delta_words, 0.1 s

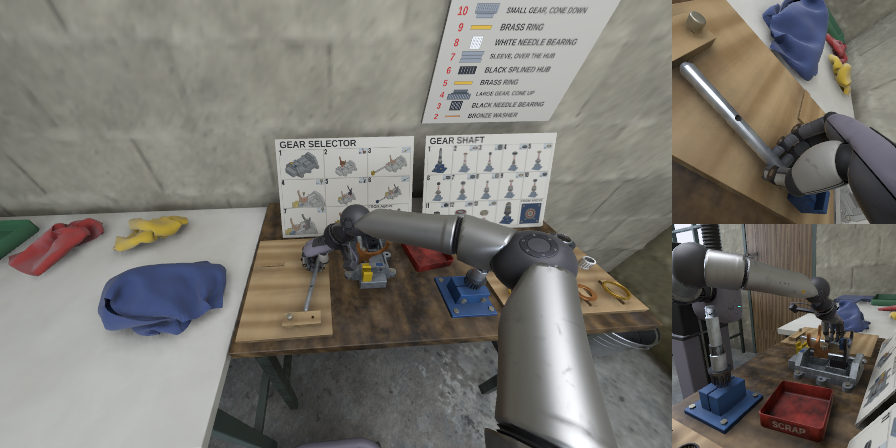R -53 494 375, 1 100 3, -99 0 14, 8, tips 12 30 105, 18 50 104, 3 50 104, -11 57 102. Base. Camera 519, 0 66 75, 100 0 0

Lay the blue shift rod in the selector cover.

R right 1 up 32 tipaway 0 close 8t500515495i499493497m500494497r500500500 B500500500
